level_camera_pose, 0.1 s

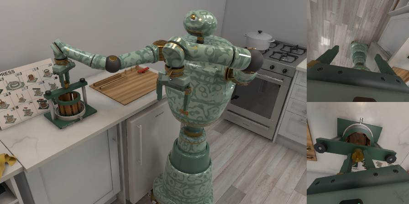R -483 680 1304, 0 100 0, -34 0 -94, 33. L 82 515 846, 0 100 0, -79 0 61, 110. Base. Camera 894, 1 52 85, 100 -2 0
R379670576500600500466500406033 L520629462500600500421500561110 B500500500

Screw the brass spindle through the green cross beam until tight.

R379670576500600500466500406046
